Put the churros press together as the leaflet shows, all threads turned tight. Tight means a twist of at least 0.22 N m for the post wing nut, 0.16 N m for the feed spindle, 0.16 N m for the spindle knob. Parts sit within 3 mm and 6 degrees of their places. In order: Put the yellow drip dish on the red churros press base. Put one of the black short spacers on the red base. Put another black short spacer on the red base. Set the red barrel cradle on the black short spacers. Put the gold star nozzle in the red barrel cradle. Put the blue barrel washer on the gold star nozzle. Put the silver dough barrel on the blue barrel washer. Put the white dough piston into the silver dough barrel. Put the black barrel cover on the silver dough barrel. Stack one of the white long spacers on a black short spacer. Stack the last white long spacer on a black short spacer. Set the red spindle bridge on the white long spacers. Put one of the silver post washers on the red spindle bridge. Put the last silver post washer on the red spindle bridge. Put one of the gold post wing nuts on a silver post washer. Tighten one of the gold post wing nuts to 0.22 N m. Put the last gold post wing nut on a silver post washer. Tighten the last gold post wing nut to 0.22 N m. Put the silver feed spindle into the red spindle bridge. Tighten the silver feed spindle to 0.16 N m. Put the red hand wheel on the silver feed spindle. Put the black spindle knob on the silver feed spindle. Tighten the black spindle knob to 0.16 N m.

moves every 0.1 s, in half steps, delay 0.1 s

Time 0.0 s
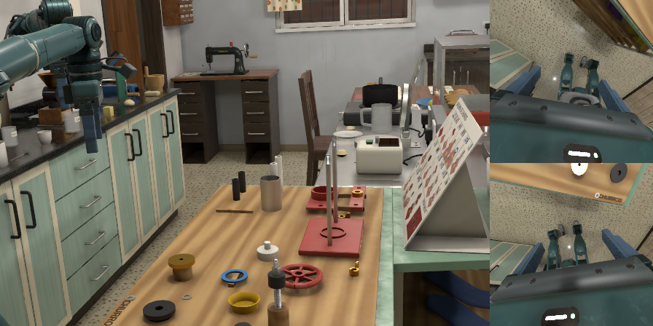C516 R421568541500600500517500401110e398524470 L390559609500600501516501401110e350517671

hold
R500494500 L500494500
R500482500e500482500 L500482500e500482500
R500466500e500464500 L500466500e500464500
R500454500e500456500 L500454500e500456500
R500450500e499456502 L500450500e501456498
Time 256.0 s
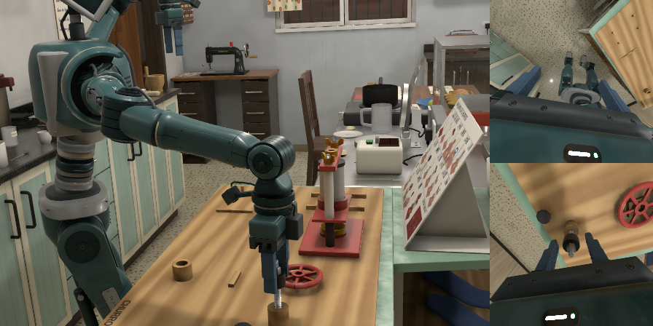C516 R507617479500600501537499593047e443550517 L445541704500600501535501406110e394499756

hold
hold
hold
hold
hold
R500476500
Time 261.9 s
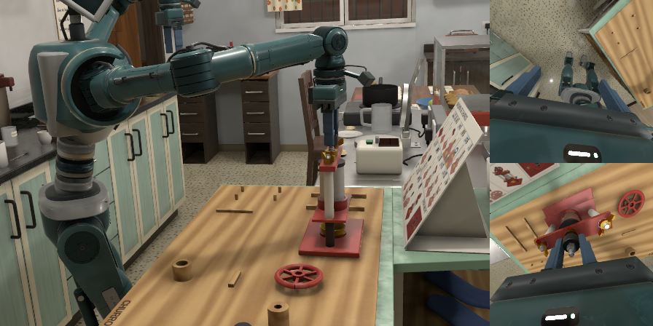C516 R543580569500600500463500407029e474535539 L445541704500600501535501406110e394499756

R501504498500544500500
R501504498500586500500
R501504498500602500500
R501504498500606500500
R501504498500606500500
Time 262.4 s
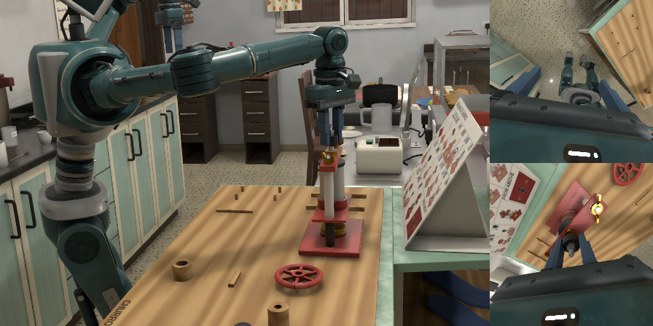C516 R543581569500600500412500452029e475535539 L445541704500600501535501406110e394499756

R501504498500608500500
R501504498501606498500e497496497
R501504498501606498500
R501504498501606498500
R501504498501604498500
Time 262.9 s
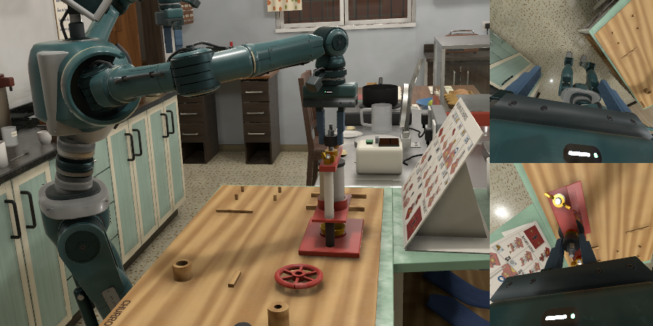C516 R543581569500600500412500548029e474535539 L445541704500600501535501406110e394499756

R501504498501606498500
R501502498501604498500e497498497
R501502498501606498500
R501502498501606498500
R501502498501604498500
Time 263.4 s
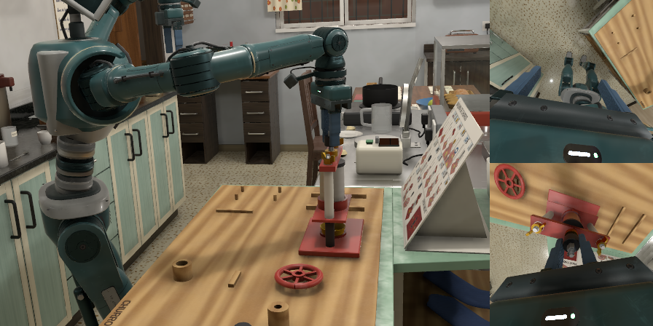C516 R543581569500600501491499600029e474535538 L445541704500600501535501406110e394499756

R501502498501606498500e498494499
R501502498500606500500
R501502498500606500500
R501502498501604498500
R501502498500604500500
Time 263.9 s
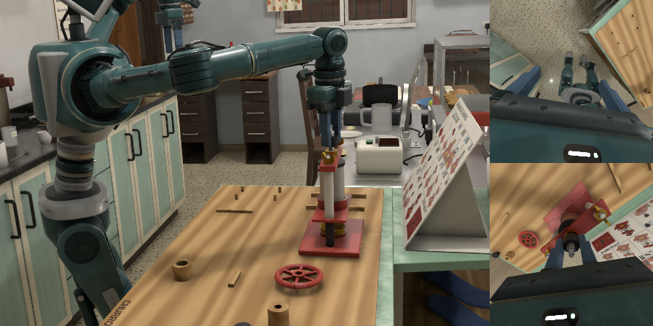C516 R543581569501600501578499562029e474534538 L445541704500600501535501406110e394499756

R501502498500604500500
R501502498501604498500e500492500
R501502498500604500500
R501502498500604500500
R501502498500604500500
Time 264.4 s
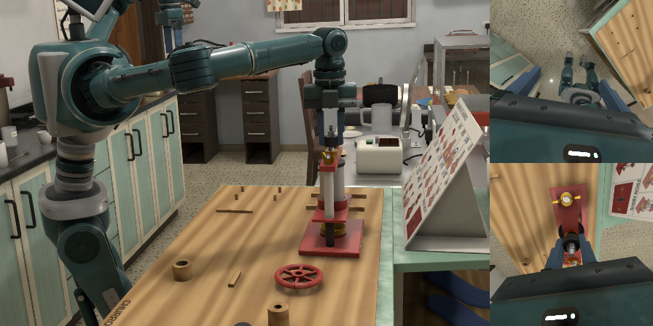C516 R543581569501600500595499469029e474533539 L445541704500600501535501406110e394499756

R501502498500598500500
R501502498500562500500
R501502498500524500500
hold
hold
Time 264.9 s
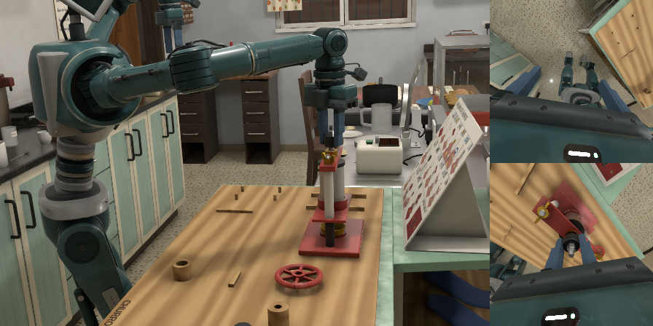C516 R543581569500600500570500429029e474533539 L445541704500600501535501406110e394499756

R501502498500498500512
hold
hold
hold
R499498502501492498500
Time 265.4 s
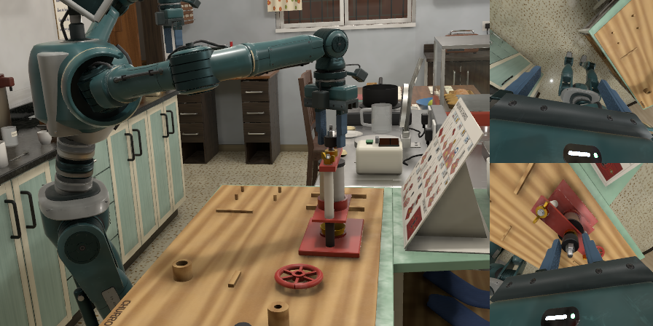C516 R543582569500600500570500429041e474534539 L445541704500600501535501406110e394499756

R499500502500454500500
R500500500500414500500
R502500501498396499500e500498500
R500500500498394499500
R500500500500392500500
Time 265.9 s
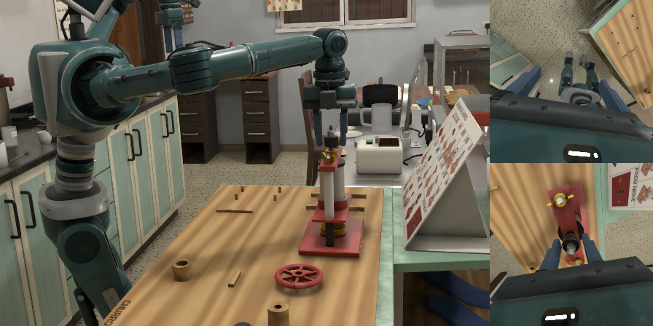C516 R543581569501600500600499495041e474534538 L445541704500600501535501406110e394499756

R500500500500392500500
R500500500500394500500
R500500500500392500500e498498499
R500500500500394500500
R500498500498390499500
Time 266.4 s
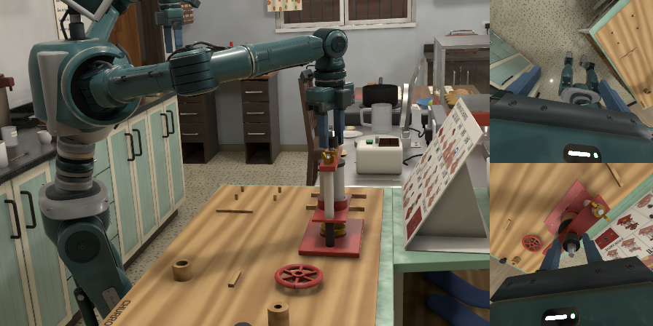C516 R543581569501600501557499582041e474534538 L445541704500600501535501406110e394499756

R500500500498392499500
R500500500500394500500
R500500500500392500500e500498500
R500500500500392500500
R500500500498392499500
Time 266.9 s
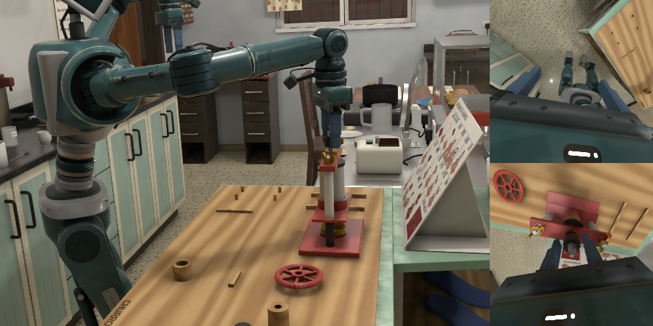C516 R543581569501600501470499595041e474535538 L445541704500600501535501406110e394499756

R498502499498392499500
R500500500500390500500
R500500500500392500500e503494503
R500500500500394500500
R500498500498394499500
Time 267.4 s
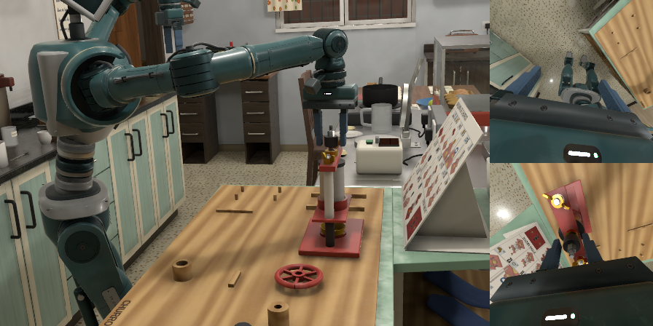C516 R543581569501600501401501514041e474535538 L445541704499600501535501406110e394499756

R500500500498392499500
R500500500500390500500
R501500498499392502500
R501500498500392500500
R500500500500392500500
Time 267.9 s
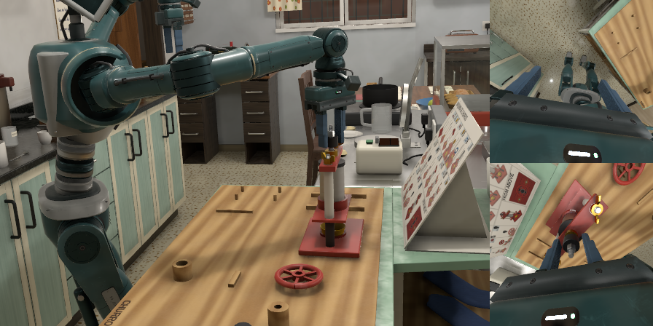C516 R543581569501600501436501423041e474536538 L445541704500600501535501406110e394499756

R499500502500392500500e498498499
R499500502498392499500
R500500500498400499500
R501500498499438502500
R500500500500476500500
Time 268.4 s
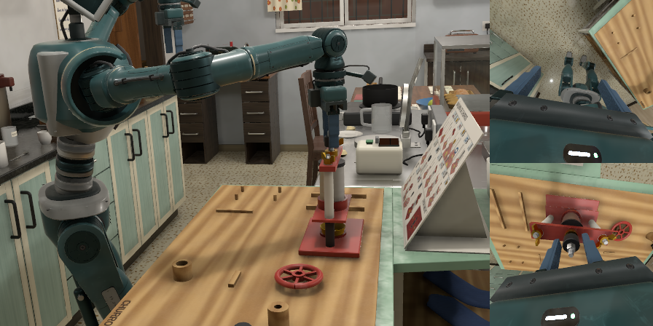C516 R543581569500600500518500402041e474536538 L445541704500600501535501406110e394499756

R499500502500496500500
R500500500500500500477
hold
hold
hold
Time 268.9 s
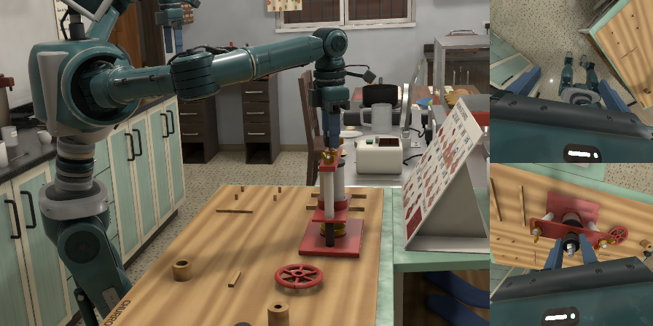C516 R543581569501600500521500402029e474536538 L445541704500600501535501406110e394499756

R501500498500508500500
R501500498500546500500
R501500498500588500500e498496499
R501500498500604500500
R501500498500608500500
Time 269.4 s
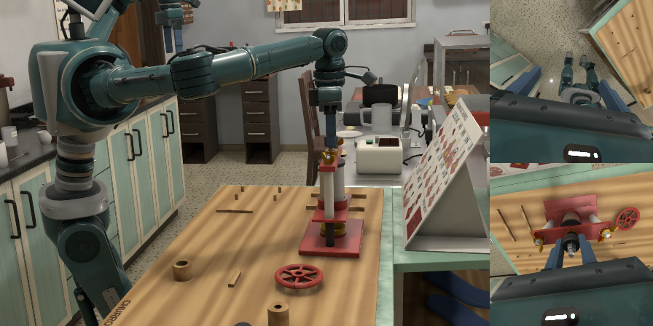C516 R543581569501600500468500405029e474536538 L445541704500600501535501406110e394499756

R501500498500610500500
R501500498500608500500e497492501
R501500498500608500500
R501500498500608500500
R501500498501610498500
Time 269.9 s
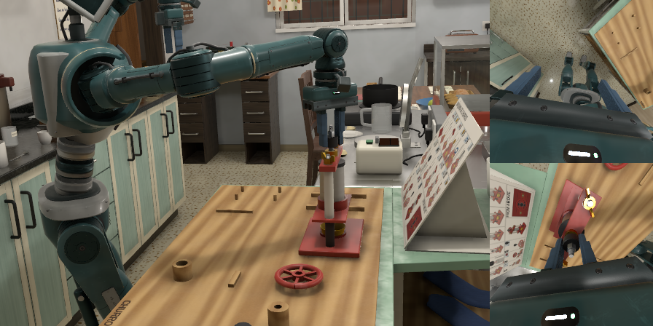C516 R543581569500600500405500468029e474535539 L445541704500600501535501406110e394500756

R501500498501608498500
R501500498501610498500
R501500498501608498500
R501500498501610498500e500492500
R501500498501610498500
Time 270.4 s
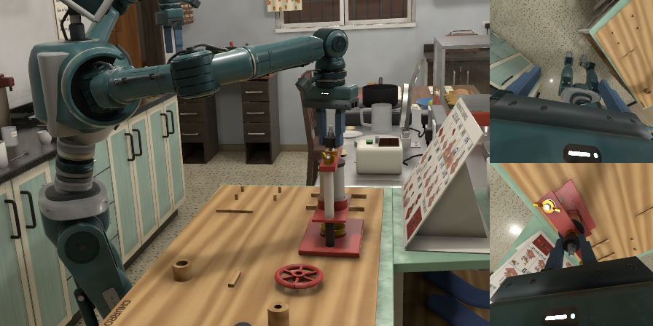C516 R543582569500600500430500571029e474535539 L445541704500600501535501406110e394499756

R501500498501610498500
R501500498501608498500
R501500498501608498500
R501500498501608498500
R501500498501608498500e500492500
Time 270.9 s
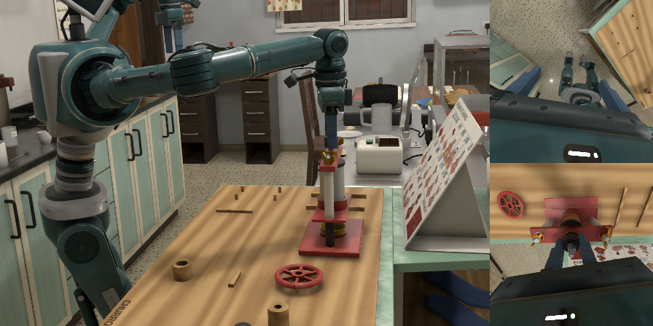C516 R543582569500600501524499597029e474535539 L445541704500600501535501406110e394499756

R501500498501610498500
R501500498501610498500
R501500498500608500500
R501500498500608500500
R501500498498608499500
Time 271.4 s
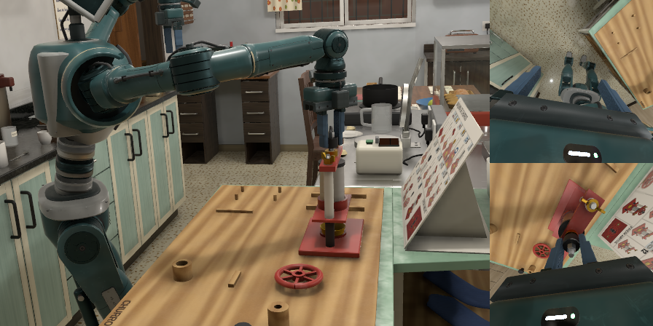C516 R543582569500600501595500531029e474534539 L445541704500600501535501406110e394500756

R501500498498610499500
R501500498500610500500e498494499
R501500498500606500500
R501500498500598500500
R501500498500564500500
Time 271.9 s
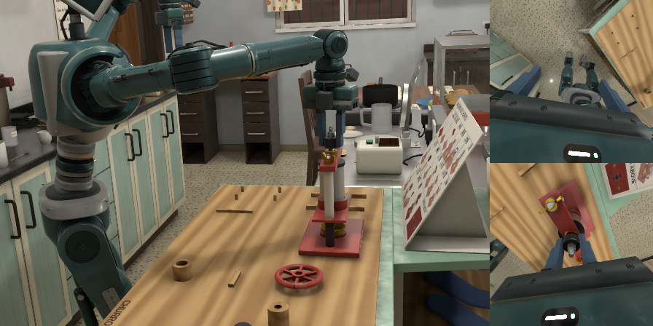C516 R543582569500600501577500436029e474534539 L445541704500600501535501406110e394499756

hold
hold
hold
R501500498500500500512
hold
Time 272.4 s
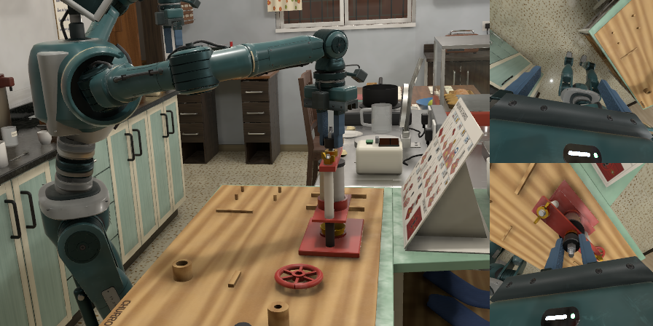C516 R543582569500600501570500429034e474534538 L445541704500600501535501406110e394499756

hold
hold
R499500502500476500500
R500500500498432499500
R500500500498402499500
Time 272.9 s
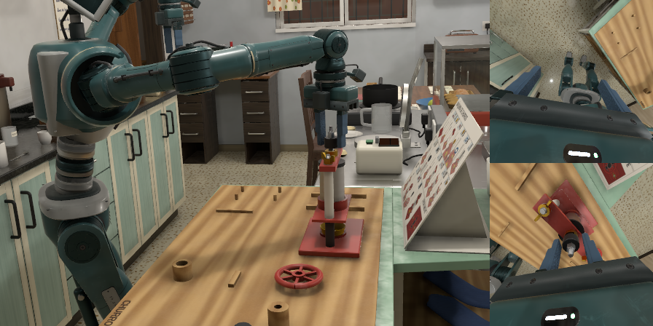C516 R543582569501600500585500447041e474534538 L445541704500600501535501406110e394499756

R500500500500394500500e498498499
R500500500500392500500
R500500500500390500500
R500500500500392500500
R500500500500392500500
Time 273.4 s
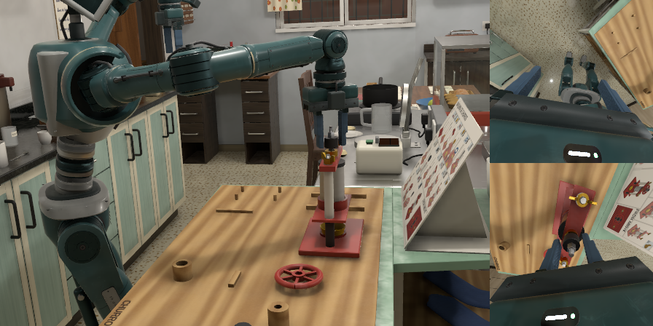C516 R543582569501600501590499544041e474535538 L445541704500600501535501406110e394499756

R500500500498392499500e498498499
R500500500498392499500
R500500500500392500500
R500500500500394500500
R500500500500392500500
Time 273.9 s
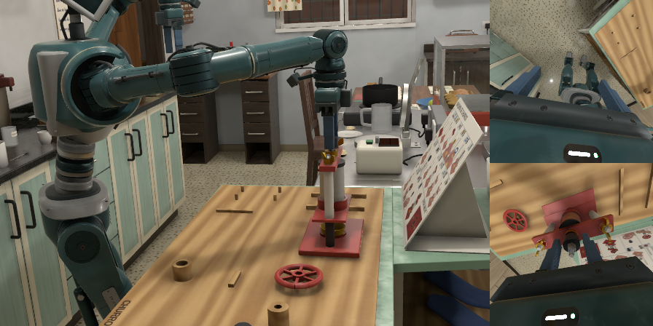C516 R543582569501600501510499599041e474535538 L445541704500600501535501406110e394499756

R500500500500392500500e498498499
R500500500500392500500
R500498500500392500500
R500500500498390499500
R500500500498392499500
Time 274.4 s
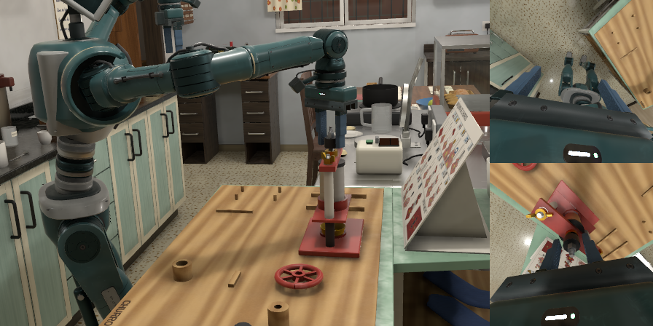C516 R543582569501600501420500560041e474535538 L445541704500600501535501406110e394499756

R500500500500394500500e498498499
R500502500500392500500
R500500500500392500500
R500500500499392502500
R501500498500394500500
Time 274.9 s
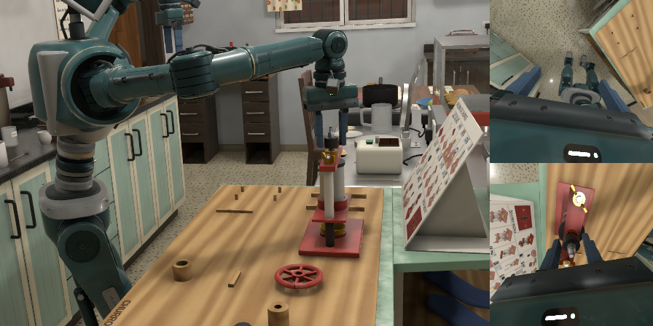C516 R543582569500600501407500464041e474536538 L445541704500600501535501406110e394499756

R500500500500394500500
R500500500498392499500e498498499
R500500500498392499500
R500500500500394500500
R500500500500394500500
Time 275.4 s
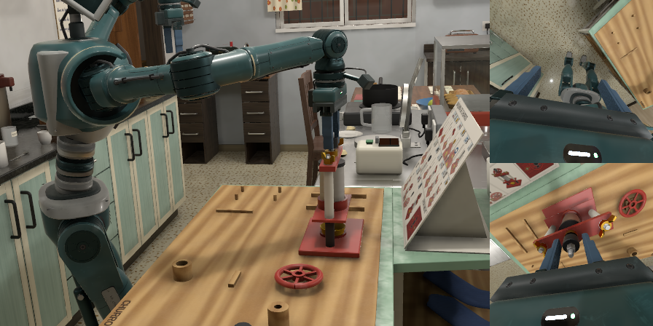C516 R543582569501600500481501402041e474536538 L445541704500600501535501406110e394499756

R500500500500416500500
R500500500500458500500
hold
hold
R500500500500502500477
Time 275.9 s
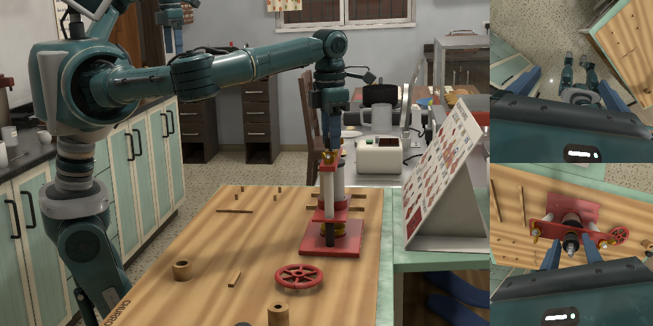C516 R543582569501600501519501402041e474537538 L445541704500600501535501406110e394499756

hold
hold
hold
R501500498499524502500e497494501
R501500498499568502500
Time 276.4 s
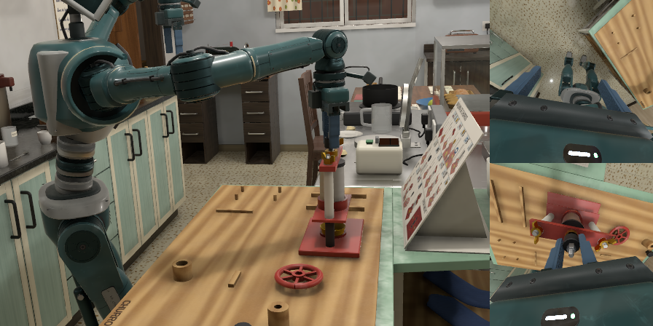C516 R543582569501600501512501401029e474536538 L445541704500600501535501406110e394499756

R501500498500598500500
R501500498500606500500
R501500498500610500500e501492503
R500500500500610500500
R500500500500610500500
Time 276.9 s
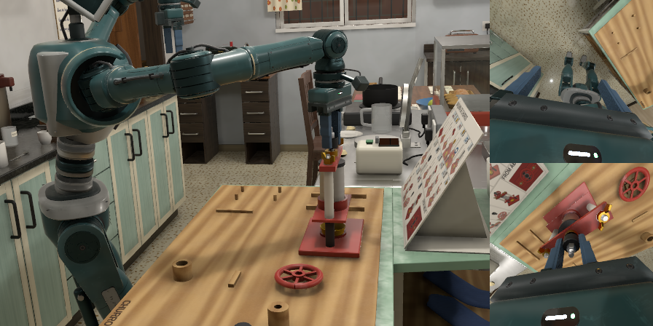C516 R543582569501600500425501434029e474535538 L445541704500600501535501406110e394500756

R500500500500610500500
R501500498502610501500
R501500498502608501500
R501500498500608500500
R500500500500608500500e498494499
